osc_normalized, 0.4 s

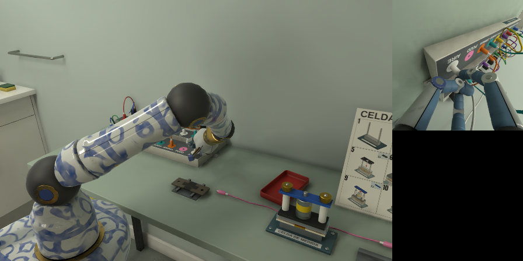R 632 11 63, 40 68 -62, 31 54 79, 12, tips 0 22 117, 7 7 142, -7 7 142. Base. Camera -259 -603 626, 75 52 -41, 55 -83 -5

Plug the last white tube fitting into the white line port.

[0.002, 0.004, 0.020, 0.000, 0.000, 0.000, 0.83, 0.000, 0.001, 0.010, 0.000, 0.000, 0.000, 0.000, 0.000, 0.000, 0.000, 0.000, 0.000]
